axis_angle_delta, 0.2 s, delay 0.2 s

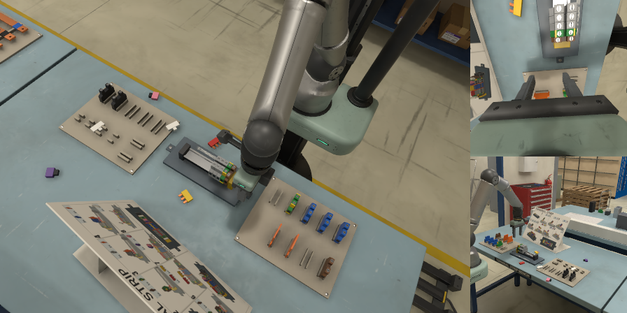R 469 3 120, 0 2 -100, -100 0 0, 56. Base. Camera 816 75 840, -48 -17 -86, -51 85 12

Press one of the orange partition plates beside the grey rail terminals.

position: 2.7 8.9 -0.6; rotation: 1.00 -0.01 -0.10 1.7
